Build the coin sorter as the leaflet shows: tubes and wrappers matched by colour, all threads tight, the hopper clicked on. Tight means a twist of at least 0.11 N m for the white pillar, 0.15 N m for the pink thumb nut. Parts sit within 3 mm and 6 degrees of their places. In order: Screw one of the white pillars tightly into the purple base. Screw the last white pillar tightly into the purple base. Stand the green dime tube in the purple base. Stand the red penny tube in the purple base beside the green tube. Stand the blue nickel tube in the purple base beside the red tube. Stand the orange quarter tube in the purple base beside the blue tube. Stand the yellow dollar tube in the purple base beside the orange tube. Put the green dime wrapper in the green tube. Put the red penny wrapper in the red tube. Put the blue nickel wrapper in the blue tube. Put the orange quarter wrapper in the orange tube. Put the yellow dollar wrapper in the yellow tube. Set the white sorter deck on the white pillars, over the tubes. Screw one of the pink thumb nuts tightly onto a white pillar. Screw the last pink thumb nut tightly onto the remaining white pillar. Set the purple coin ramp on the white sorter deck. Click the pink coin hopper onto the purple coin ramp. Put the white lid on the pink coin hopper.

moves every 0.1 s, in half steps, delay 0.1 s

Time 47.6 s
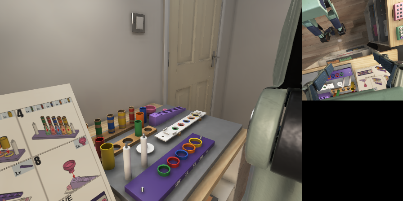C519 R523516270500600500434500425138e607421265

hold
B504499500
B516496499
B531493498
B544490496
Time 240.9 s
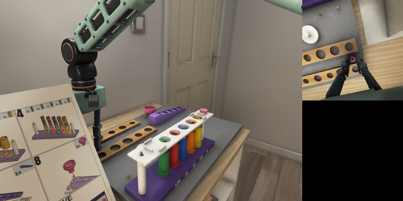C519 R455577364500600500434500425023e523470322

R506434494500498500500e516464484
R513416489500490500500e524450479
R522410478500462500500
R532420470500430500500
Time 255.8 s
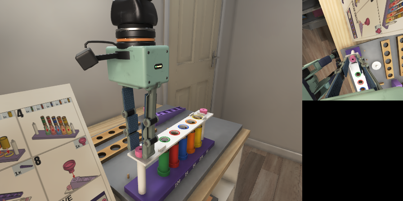C519 R496549322501600500427501568030e561428291

R500500500499386502500
R500500500500388500500
R500500500500386500500
R500500500500386500500e503500514
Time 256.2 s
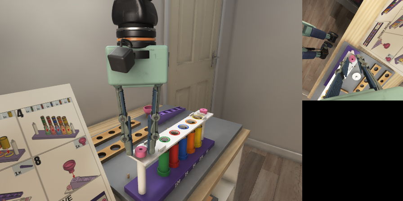C519 R496549322500600500402500479030e563427297

R500500500498386499500
R500498500498386499500
R499498502499386502500
R500500500499386502500
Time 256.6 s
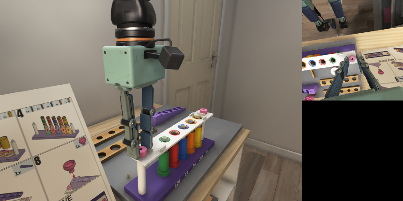C519 R496549322501600500451500413030e563427300

R501502498500386500500
R500500500500388500500
R500500500500384500500
R502500501500386500500
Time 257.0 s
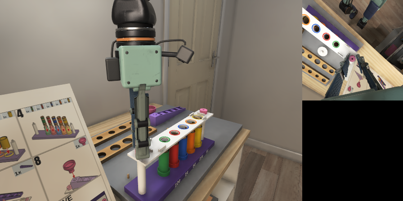C519 R496549322501600500534500406030e565427304

R500500500498390499500
R500500500497410501500
R500500500499432502489
R502500501500462500500
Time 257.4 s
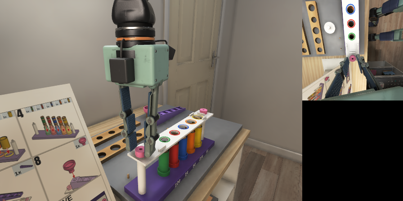C519 R496549322501600499591499458030e565427308

R500500500
R500500500500498500500
hold
R500500500500500500495
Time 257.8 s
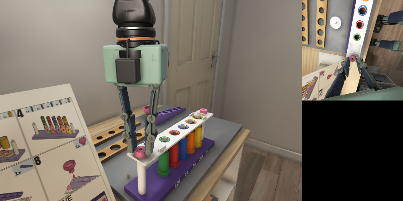C519 R496549322501600499597499474022e566427309

hold
hold
R500500500500528500500e497500489
R500500500500558500500
